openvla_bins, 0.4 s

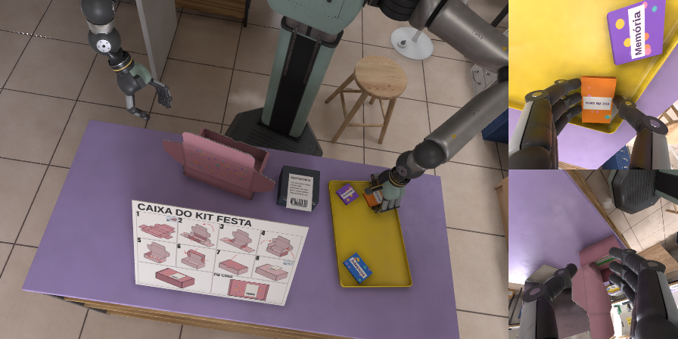R -292 -180 1064, 33 60 73, 68 -69 26, 49, tips 0 -34 145, 23 32 147, 0 32 147, -23 32 147. L 403 94 1186, -9 46 88, -28 -86 42, 46, tips 0 39 144, 23 -26 146, 0 -25 146, -23 -24 146. Base. Camera 1899, 10 -44 -89

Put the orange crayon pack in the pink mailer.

128 128 128 128 128 128 99 128 128 128 128 128 128 128 128 128 128 128 128 128 114 100 127 135 143 64 128 128 128 128 128 128 128 128 128 128 128 128 128 128 128
